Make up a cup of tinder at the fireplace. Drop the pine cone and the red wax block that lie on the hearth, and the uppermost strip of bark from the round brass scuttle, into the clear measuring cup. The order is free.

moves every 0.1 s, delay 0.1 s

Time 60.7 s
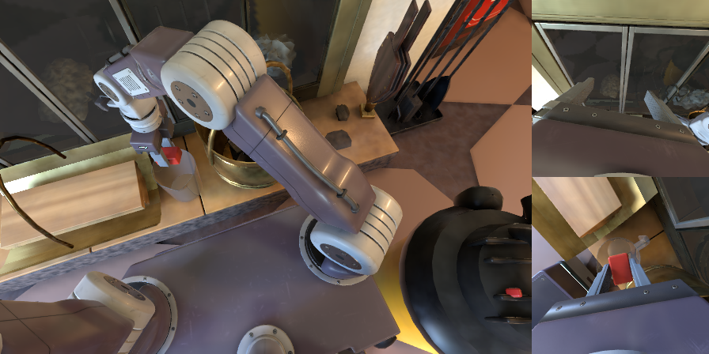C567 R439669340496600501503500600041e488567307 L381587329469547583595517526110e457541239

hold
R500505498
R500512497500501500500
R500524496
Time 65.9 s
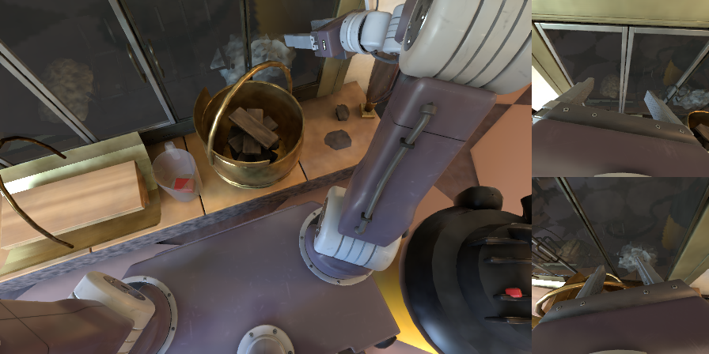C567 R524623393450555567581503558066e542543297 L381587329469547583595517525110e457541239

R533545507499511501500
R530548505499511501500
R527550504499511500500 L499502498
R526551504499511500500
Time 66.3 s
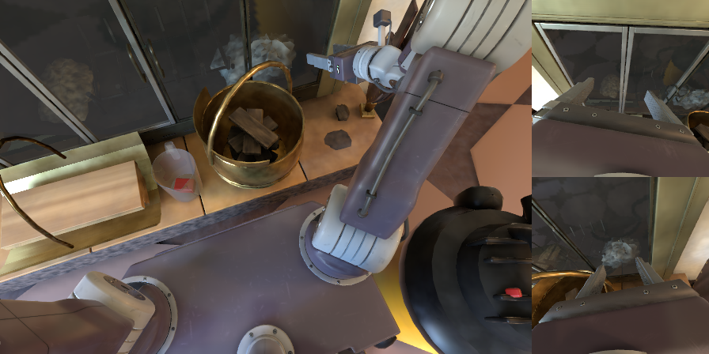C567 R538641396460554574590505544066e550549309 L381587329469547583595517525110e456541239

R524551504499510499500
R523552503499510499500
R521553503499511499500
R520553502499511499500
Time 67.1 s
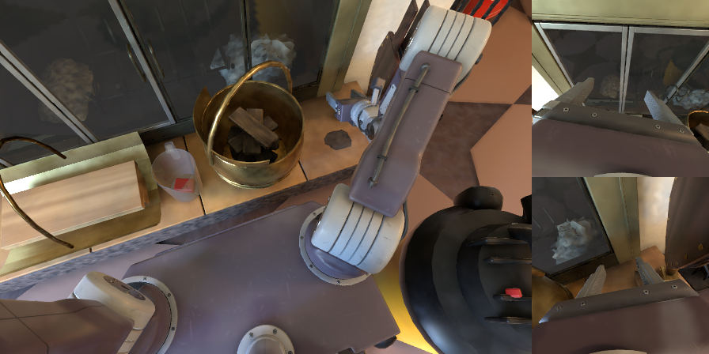C567 R560684400487555583599503514066e565580334 L381587329469547583595517525110e456541239

R520539505501508498500
R517529506500505498500
R510518504500503499500
R504509502
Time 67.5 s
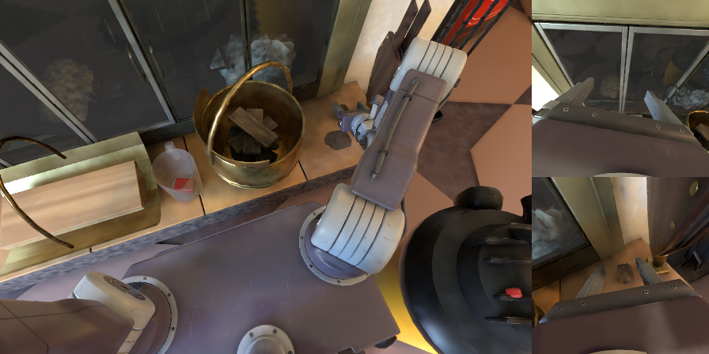C567 R569698403497554584600500504066e568596338 L381587329469547583595517525110e456541239

R500504500
hold
hold
hold
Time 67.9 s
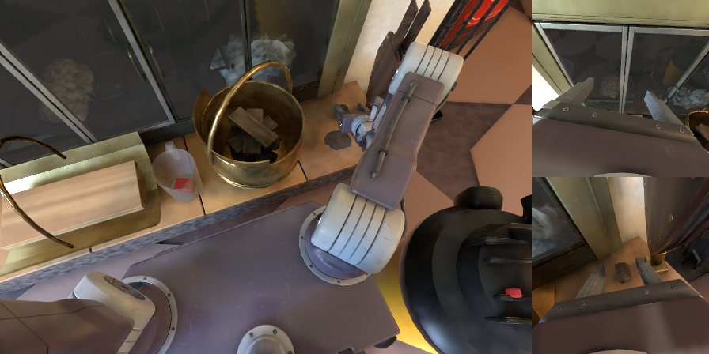C567 R570700403497554584600500503066e569599339 L381587329469547583595517526110e456541239

hold
R499505504
R498512508
R497522512
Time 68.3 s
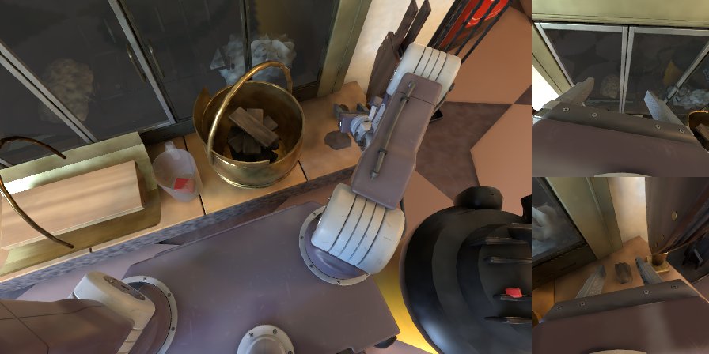C567 R569702405497554584600500503066e568600339 L381587329469547583595517526110e456541239

R498528514
R498526512
R499519508
R500512505
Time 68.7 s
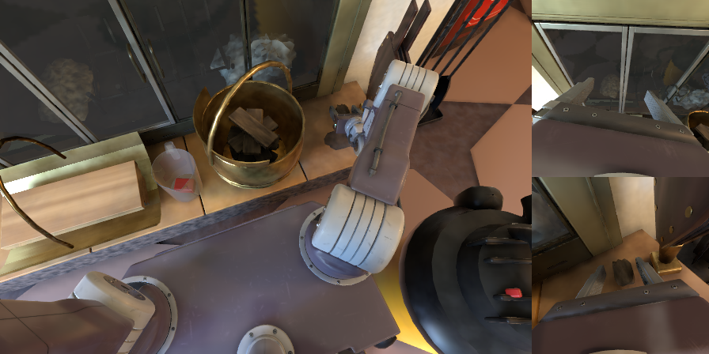C567 R568712410497554584600500503066e566610341 L381587329469547583595517526110e456541239

R500506502
R500502500
hold
hold
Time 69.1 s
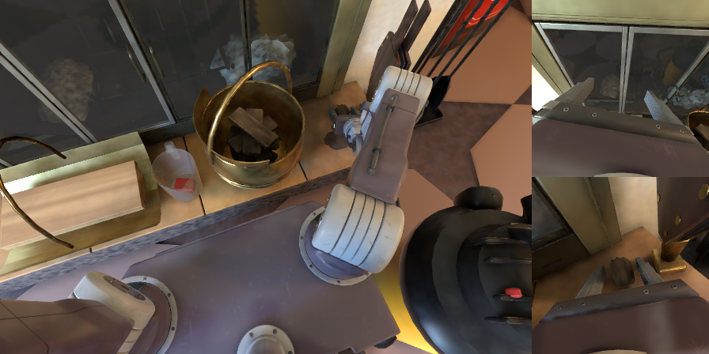C567 R569715411497554584600500503066e566614342 L381587329469547583595517526110e456541239

hold
R499499500500499500460
R499499500500499500460
R500500499500500499460
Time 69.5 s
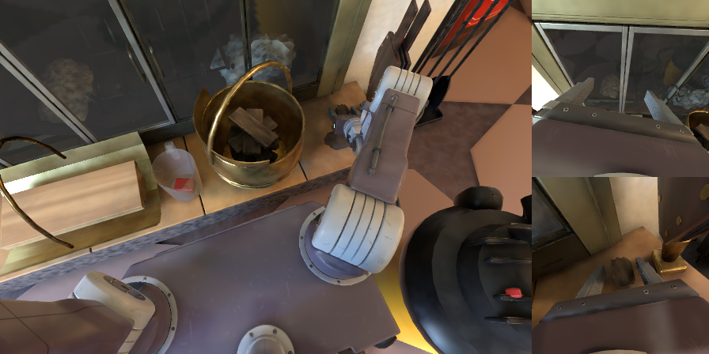C567 R568715411497554584600500504066e566614341 L381587329469547583595517526110e456541239

R500500499500500499460
R500500499500500500490
R500500499500500500490
R500498498501500500490
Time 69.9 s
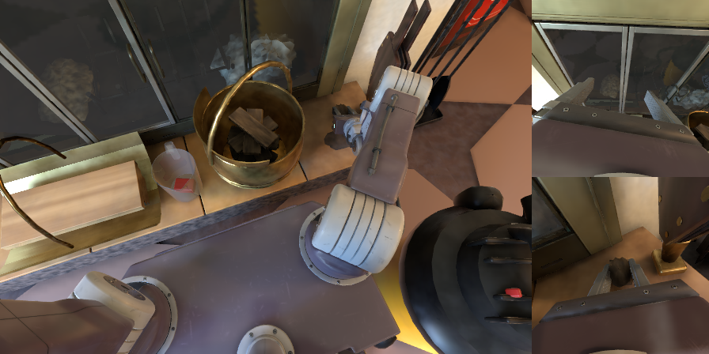C567 R569715411497554584600500504038e566614342 L381587329469547583595517526110e456541239

R500495498
R499485496
R496471492500499500500
R488461489499496501500
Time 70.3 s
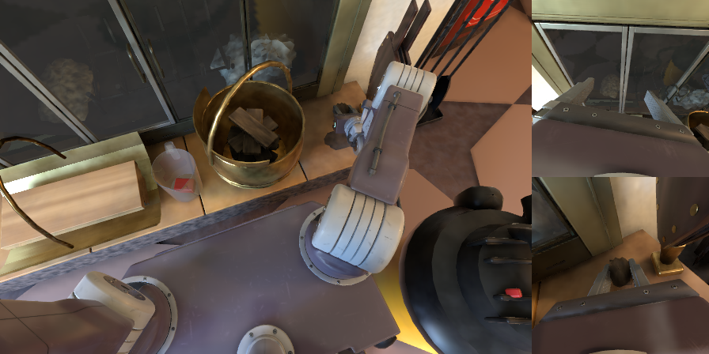C567 R568710410497554584600500504038e566611341 L381587329469547583595517526110e456541239

R476456487499491503500
R469453489499487504500
R468451493499484504500
R469450496499482503500
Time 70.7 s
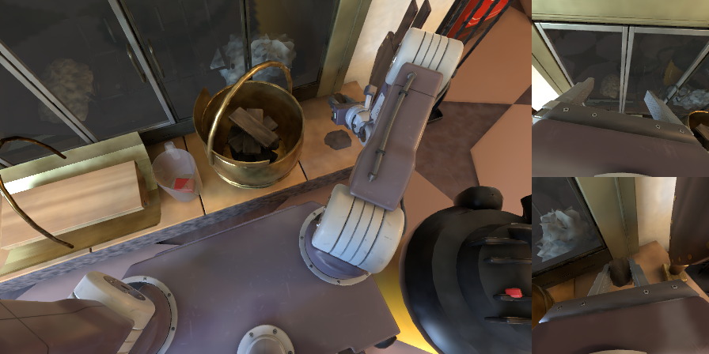C567 R558691406484555582598503517038e565592339 L381587329469547583595517526110e456541239

R470448497499481503500
R470448497499480503500
R471448497500481502500
R471449497500481502500
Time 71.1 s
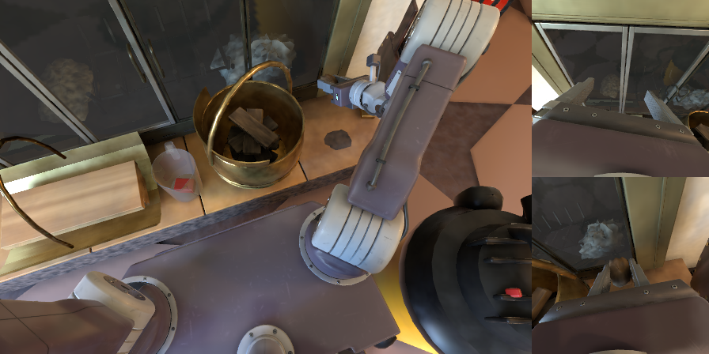C567 R545669405461555573590507543038e562574331 L381587329469547583595517526110e456541239

R470449496499481501500
R470450494499481500500
R469451493499482500500
R467452492498482500500
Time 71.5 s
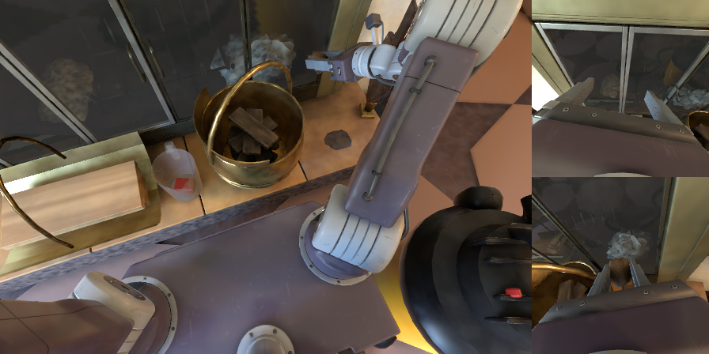C567 R533648403442556560575508565038e556561323 L381587329469547583595517526110e456541239

R465454491498482500500
R463457488499483499500
R459461485499483499500
R455466483498483498500
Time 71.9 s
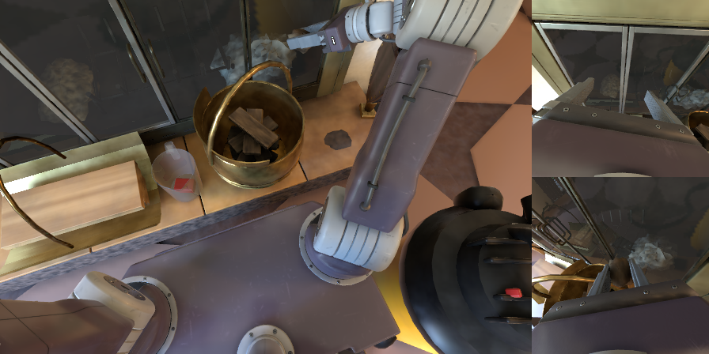C567 R517629399430558542557509582038e549554317 L381587329469547583595517526110e456541239

R452473481498484497500
R450482479499485497500
R448490477499485497500
R448498475499485495500
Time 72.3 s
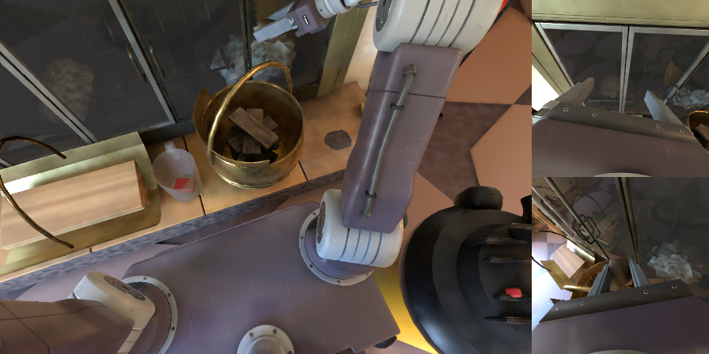C567 R496619391426563523537509592038e541550314 L381587329469547583595517526110e457541239

R450505473499486493500
R452512471499487491500
R455518469499487489500
R458522468499487488500
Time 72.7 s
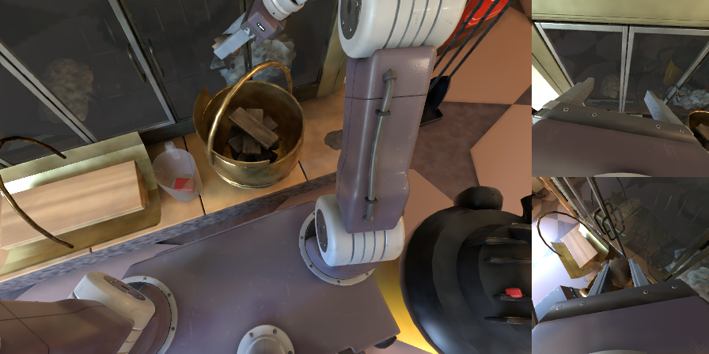C567 R475622380431572507518508598038e532549312 L381587329469547583595517526110e457541239

R461525467500487486500
R464527467501488485500
R467528468502489484500
R470529468502490484500
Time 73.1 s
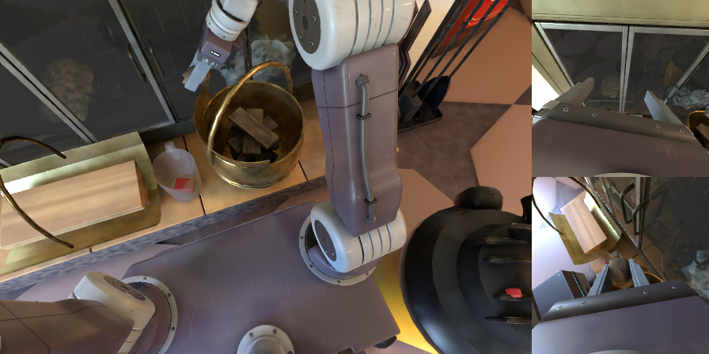C567 R459633367448585496501506600038e521551312 L381587329469547583595517526110e457541239

R473530467502491484500
R475532467503491484500
R477534468504491484500
R479537469505492484500
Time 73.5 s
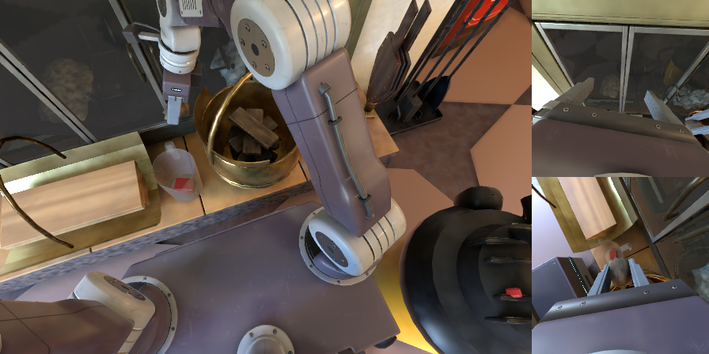C567 R447646353471596493488503599038e508554310 L381587329469547583595517526110e457541239

R482539470505493484500
R486538474504494487500
R491535481503496491500
R495526488502497495500
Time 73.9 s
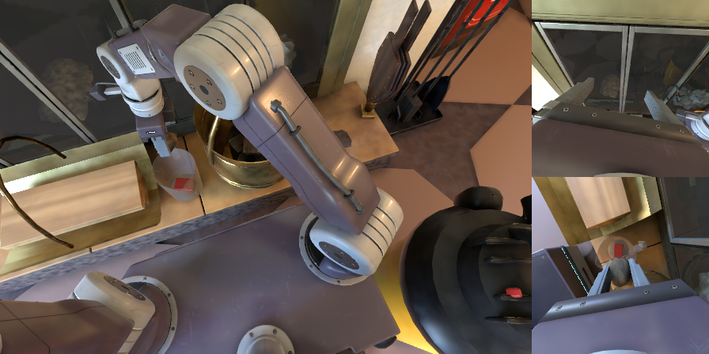C567 R440662342493600498479501598038e493563308 L381587329469547583595517526110e457541239

R498515494
R500506497
R501502498500500500500
hold
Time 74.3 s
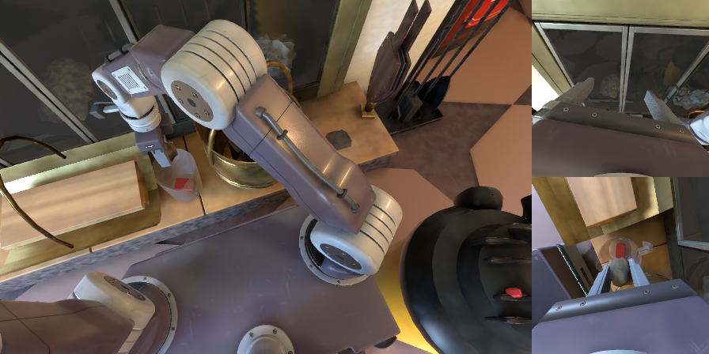C567 R439668339496600499477500597038e488567307 L381587329469547583595517526110e457541239

hold
hold
R500506499
R501513499501501500500
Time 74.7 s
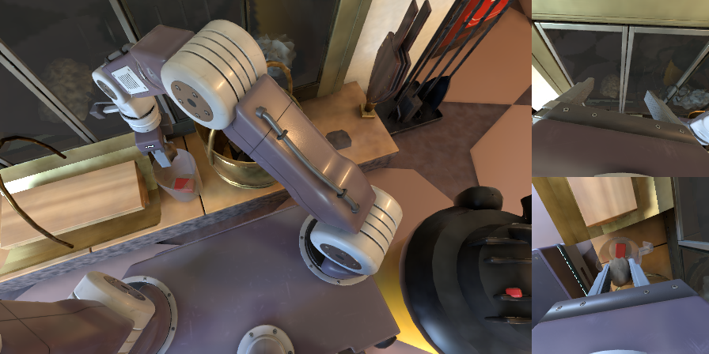C567 R439668339496600499476500597038e488567307 L381587329469547583595517526110e457541239

R501523499
R501532499
R500537499
R500538499
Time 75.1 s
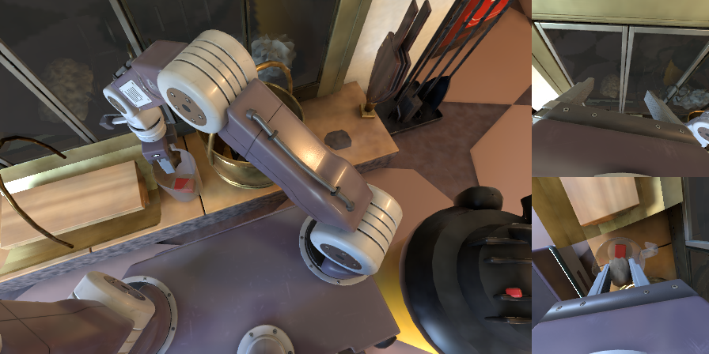C567 R439679339497600499477500597038e486571309 L381587329469547583595517526110e457541239

R500534499
R500529499
R500523499
R500518499
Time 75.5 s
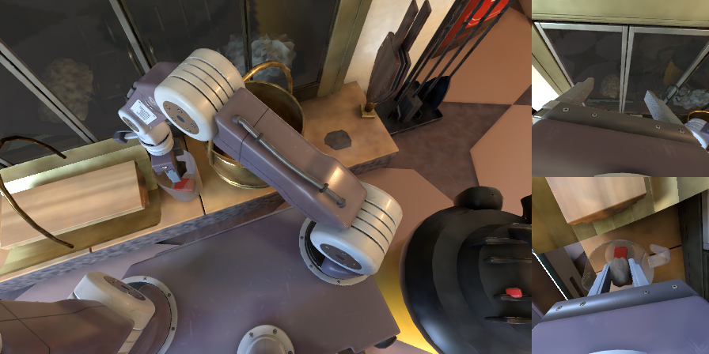C567 R439693339497600499477500597038e481580312 L381587329469547583595517526110e457541239

R501512499
R501507499500500500513
hold
hold
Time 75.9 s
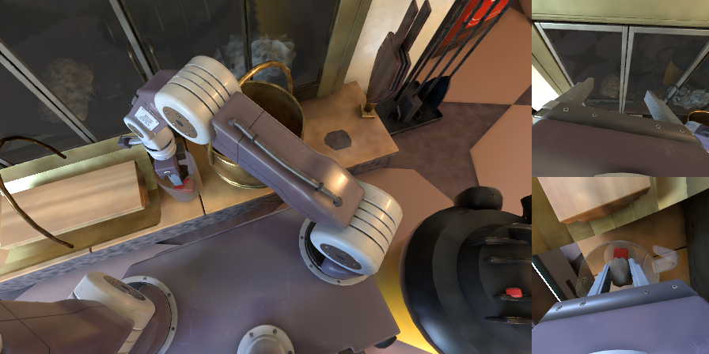C567 R439697339496600499477500597039e480584313 L381587329469547583595517526110e457541239

hold
hold
hold
hold
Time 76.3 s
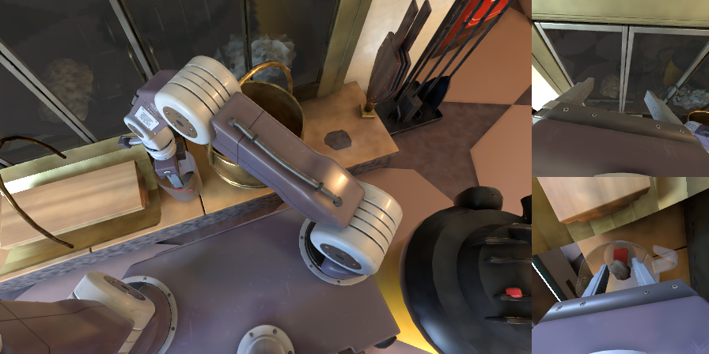C567 R439697339496600499477500597051e480584313 L381587329469547583595517526110e457541239

hold
hold
hold
hold
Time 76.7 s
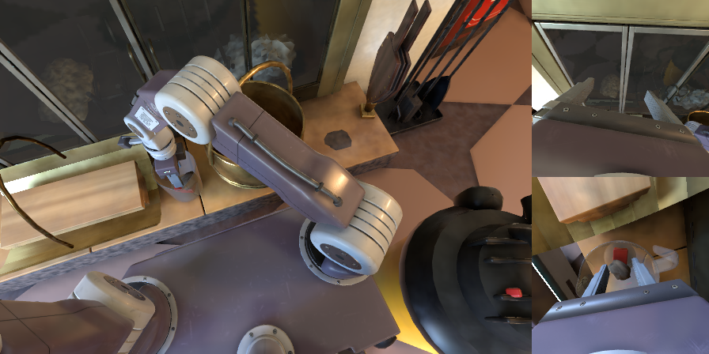C567 R439697339496600499477500597051e480584313 L381587329469547583595517526110e457541239

R500497499
R501492499
R501479499
R501466499
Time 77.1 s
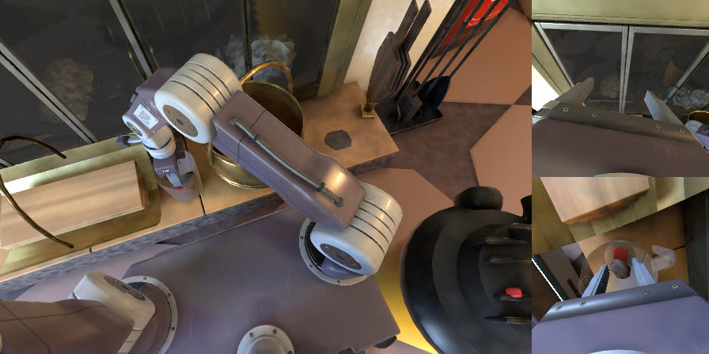C567 R439695339496600499477500597051e481582312 L381587329469547583595517526110e457541239

R501455499
R503450501501501500529
R507449506502503504500
R511450511502505509500
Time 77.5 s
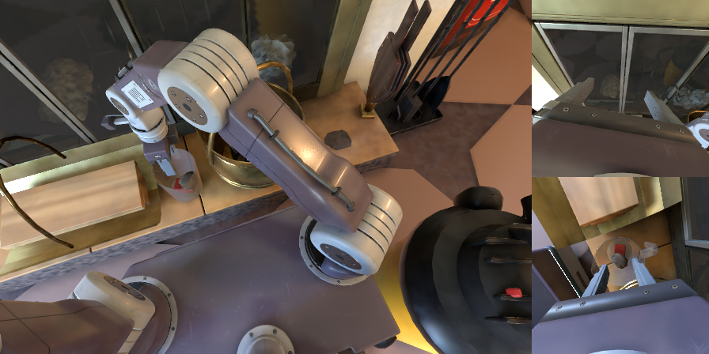C567 R439675340495600500478498598051e486571309 L381587329469547583595517526110e457541239

R515452514502507513500
R517453515503508514500
R520454515504508514500
R523455515505509514500
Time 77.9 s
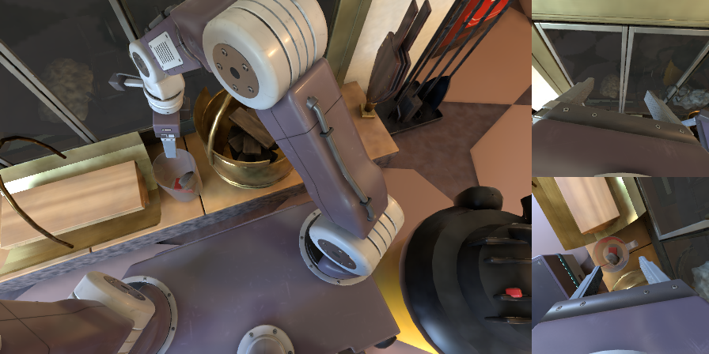C567 R446653346475597506490491599080e502554304 L381587329469547583595517525110e457541239

R526456515505510514500
R528457515505511513500
R530459514505511512500
R533461513505512511500
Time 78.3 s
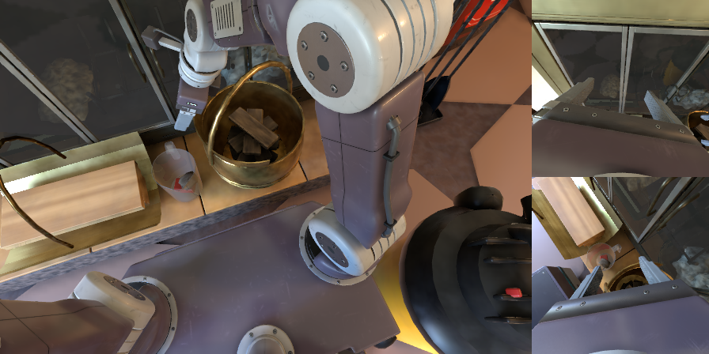C567 R458634353457589518508483598080e520544295 L381587329469547583595517525110e457541239

R537464512505512510500
R540468511504513510500
R544473510502513508500
R548479509501514506500
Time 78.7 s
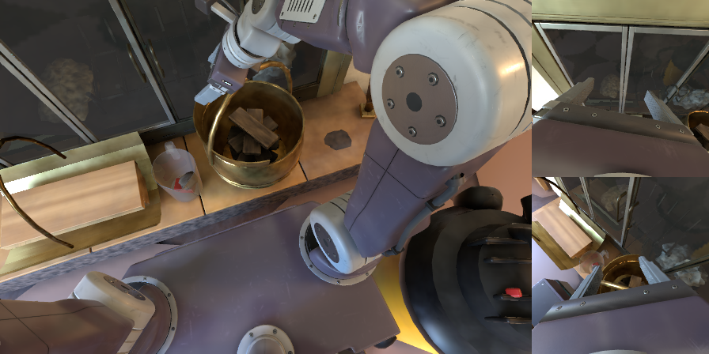C567 R474619358448579533529480594080e533540281 L381587329469547583595517525110e457541239

R551490506499515504500
R553503502496515502500
R548519498493515500500
R541534494491514498500
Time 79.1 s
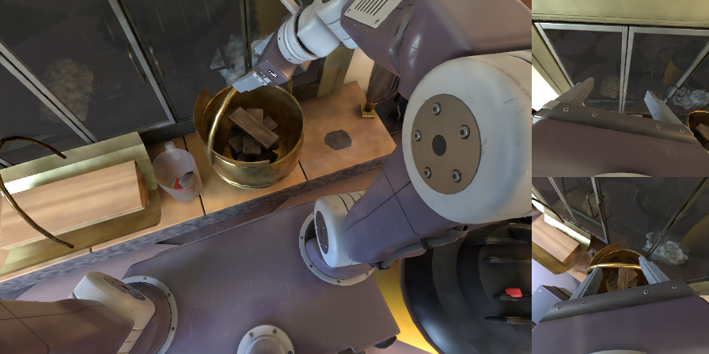C567 R496616360451577542549485586080e536540270 L381587329469547583595517525110e457541239

R527546493490512497500
R514553494489510496500
R504556495490508496500
R497554495491507496500
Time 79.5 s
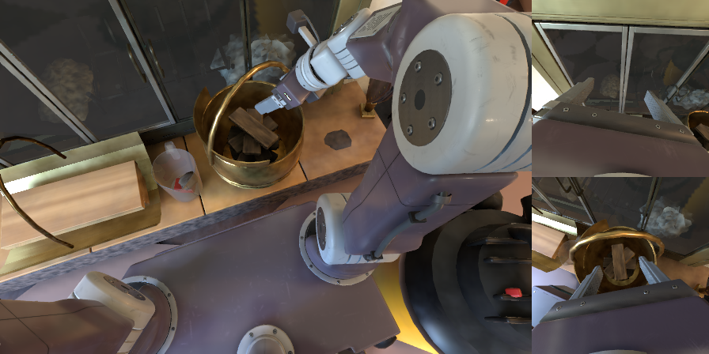C567 R505635359460584537563495578080e535540276 L381587329469547583595517526110e457541239

R495545495492505496500
R494535496494503497500
R496522497497502498500
R498512498
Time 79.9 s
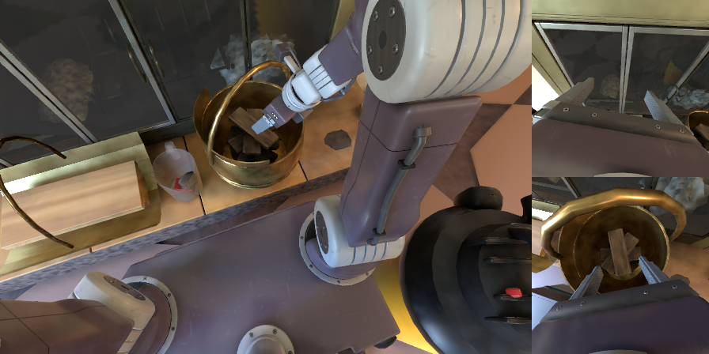C567 R503653357467589531568500574080e533542293 L381587329469547583595517526110e457541239

hold
hold
hold
R499504499
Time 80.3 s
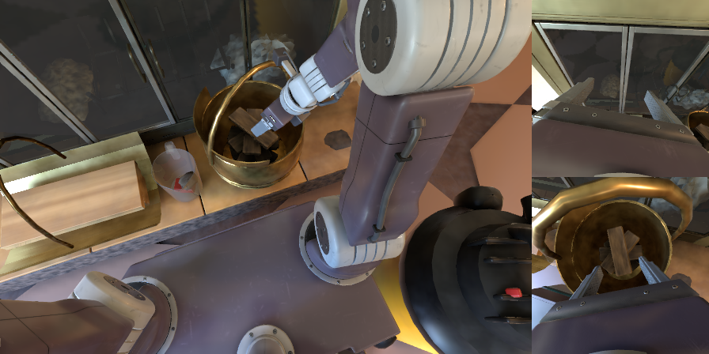C567 R503654357467589531568500573080e532542295 L381587329469547583595517526110e457541239

R499508500
R498513501
R497518502500500501500
R497522502
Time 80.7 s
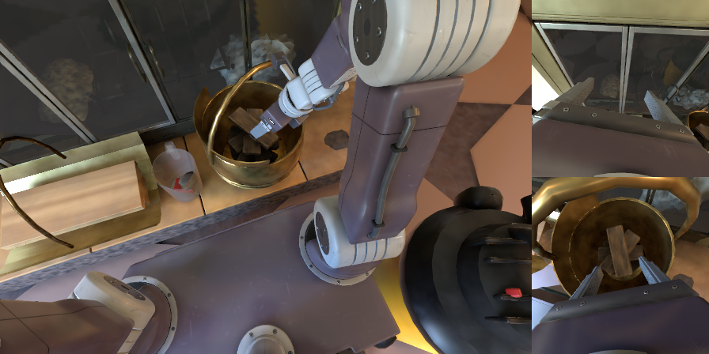C567 R502658358467589530568500574080e532543298 L381587329469547583595517526110e457541239

R497524502
R497525501
R496526501
R497524502
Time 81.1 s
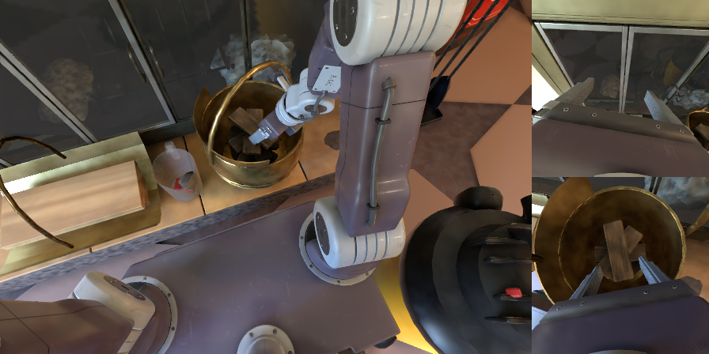C567 R501668359466589530568501574080e529548309 L381587329469547583595517526110e457541239

R498519501
R498512500
R498507499
hold
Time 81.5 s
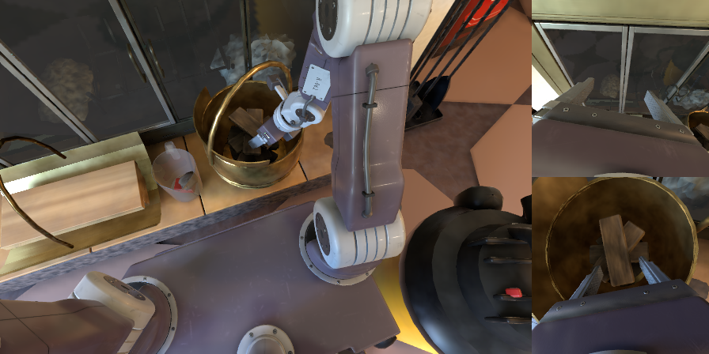C567 R500675360466589530568501574080e527553317 L381587329469547583595517526110e457541239

hold
hold
R500501498501500500460
R500502498501500500460
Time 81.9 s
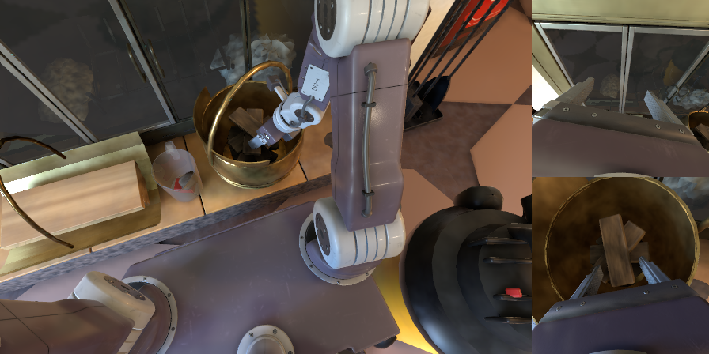C567 R500675360466589530568500574080e527553317 L381587329469547583595517526110e457541239

R500502498500500500460
R500501498500500500460
R500501498500500500490
R499501498500500500490
